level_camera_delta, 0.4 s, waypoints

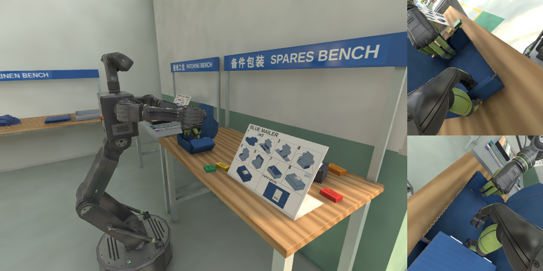R -60 464 1339, 17 99 -2, -47 9 88, 31, tips 15 23 125, 24 70 125, 6 70 126, -10 40 66, -22 39 60. L -160 497 1502, -1 100 9, -43 -8 90, 11, tips 16 -37 123, 22 -63 123, 6 -62 122, -10 -44 56, -22 -42 51. Base. Camera 543, -1 31 95, 100 3 0

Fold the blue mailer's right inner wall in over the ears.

R516506472500500500501t500499500i500500500m500500500r500500500l500500500 L499508499499499501490t504473487i500506498m500503498r500501501l500500500 B500500500
